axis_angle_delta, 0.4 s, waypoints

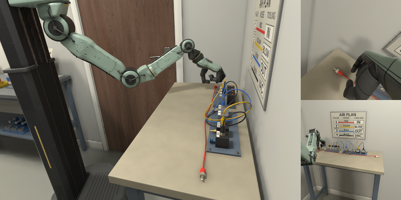R 824 118 39, 8 8 -99, 96 -26 6, 14, tips 22 33 129, 23 80 131, 8 52 90, -13 48 80. Camera 574 -934 411, -10 91 -39, 99 7 -9

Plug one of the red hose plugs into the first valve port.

position: 2.4 2.9 -2.2; rotation: 0.33 0.56 -0.76 4.4; gripper: 1.4; thumb: 0.0 0.0 0.0; index: 0.0 0.0 0.0; middle: 0.0 0.0 0.0; ring: 0.0 0.0 0.0
